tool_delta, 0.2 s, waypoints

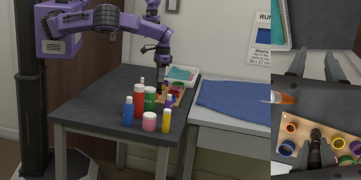R 144 427 1349, 0 100 0, -23 0 97, 22. L 107 305 1787, 0 100 0, -89 0 45, 40. Base. Camera 517, 2 34 94, 100 -7 0

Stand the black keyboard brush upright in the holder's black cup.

R500500504501500500497 L500500500502499500500 B500500500
